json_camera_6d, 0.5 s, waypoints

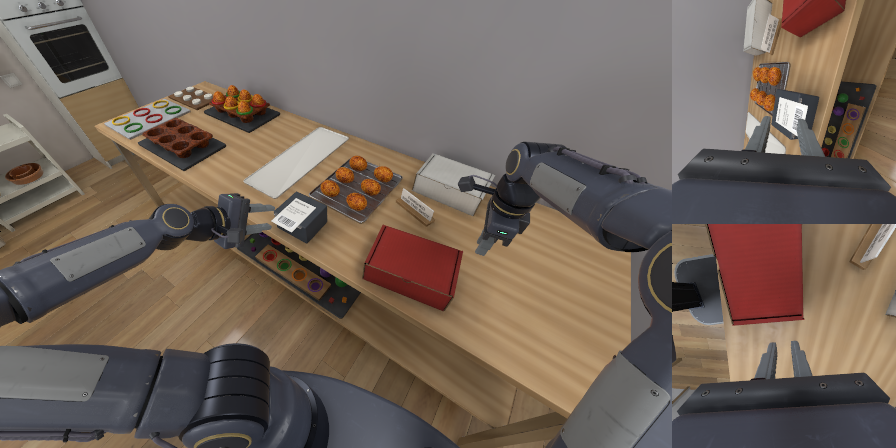R 331 48 630, 0 66 75, 42 -68 60, 20. L -169 -16 682, 60 -10 79, -23 93 29, 38. Base. Camera 1527, 0 -66 -75
{"right": {"position": [0.331, 0.048, 0.630], "rotation": [-0.907, -0.319, 0.275, 0.421, -0.680, 0.601], "gripper": 0.020}, "left": {"position": [-0.169, -0.016, 0.682], "rotation": [0.765, 0.360, -0.533, -0.233, 0.927, 0.292], "gripper": 0.038}, "base": [0.000, 0.000, 0.000]}

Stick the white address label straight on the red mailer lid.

{"right": {"position": [0.332, 0.049, 0.631], "rotation": [-0.907, -0.319, 0.275, 0.421, -0.680, 0.600], "gripper": 0.020}, "left": {"position": [-0.182, 0.016, 0.729], "rotation": [0.838, 0.409, -0.362, -0.204, 0.849, 0.488], "gripper": 0.038}, "base": [0.000, 0.000, 0.000]}
